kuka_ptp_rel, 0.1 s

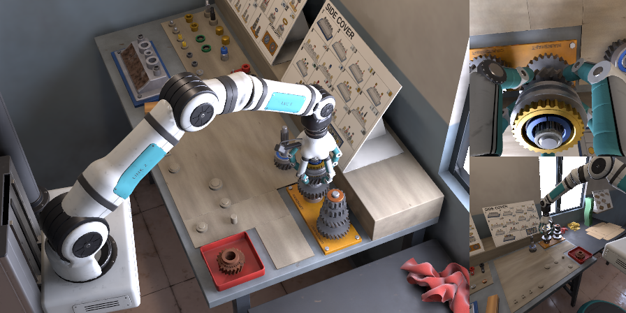R joints -25 54 72 0 54 -18, 660 280 928, 0 0 -100, 74 68 0, 67, tips 0 -41 146, 41 -13 146, 24 34 146, -24 34 146, -39 -12 146. Torso joints 742. Base. Camera 295 -975 2407, 8 67 -74, 98 -18 -6

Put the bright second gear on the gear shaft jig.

PTP_REL {A1 0.07, A2 0.36, A3 -0.09, A4 0.00, A5 -0.27, A6 -0.07}
GRIP(52.6)
